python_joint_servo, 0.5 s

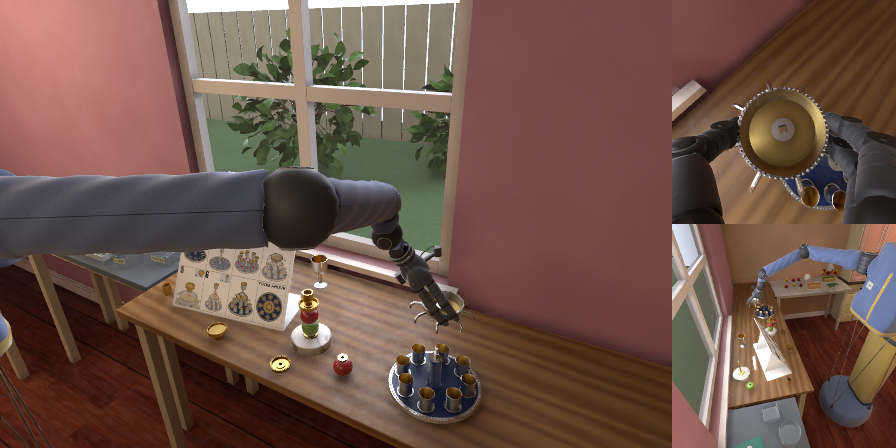R joints 93 60 -115 77 -57 -27 -112, 882 -776 182, 33 -46 -82, -81 -59 1, 99, tips 0 -64 176, 15 60 178, -15 56 178. Torso joints 868. Base. Camera -63 -1069 898, 75 49 -44, 53 -85 -4
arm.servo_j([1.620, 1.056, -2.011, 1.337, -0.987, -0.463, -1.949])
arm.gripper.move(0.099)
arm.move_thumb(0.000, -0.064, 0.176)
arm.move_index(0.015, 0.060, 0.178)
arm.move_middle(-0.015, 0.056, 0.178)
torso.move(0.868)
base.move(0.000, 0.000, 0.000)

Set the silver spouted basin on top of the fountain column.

arm.servo_j([1.620, 1.117, -2.001, 1.385, -1.036, -0.500, -1.874])
arm.gripper.move(0.084)
arm.move_thumb(0.000, -0.053, 0.177)
arm.move_index(0.015, 0.049, 0.178)
arm.move_middle(-0.015, 0.047, 0.178)
